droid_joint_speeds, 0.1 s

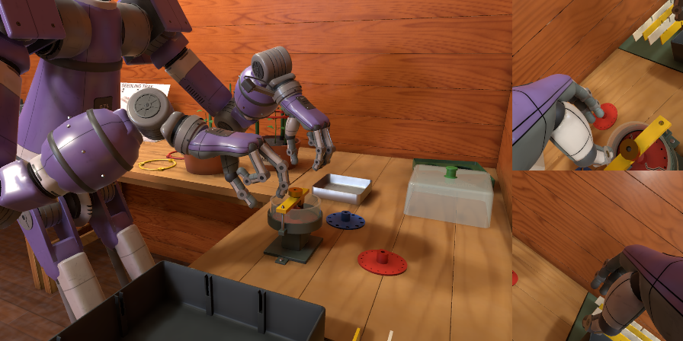R joints 35 30 -31 124 1 -63 37, 518 -108 212, 47 9 -88, 87 15 47, 39, tips 15 20 124, 24 74 125, 6 74 126, -10 40 66. L joints 49 25 -27 116 25 -94 25, 501 121 205, 1 0 -100, -98 21 0, 43, tips 15 -18 124, 24 -76 125, 6 -76 125, -10 -40 67. Torso joints 488. Base. Camera 779 -630 434, -45 84 -30, 88 47 -1

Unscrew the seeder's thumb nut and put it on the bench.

[0.00, 0.01, 0.01, 0.00, 0.01, 0.01, 0.00, 0.59, 0.000, 0.000, 0.000, 0.000, 0.000, 0.000, 0.000, 0.000, 0.000, 0.000, 0.000, 0.000, 0.03, 0.10, 0.04, -0.11, 0.45, 0.19, -0.49, 0.55, 0.000, 0.000, 0.000, 0.000, 0.000, 0.000, 0.000, 0.000, 0.000, 0.000, 0.000, 0.000, 0.000, 0.000, 0.000, 0.00]
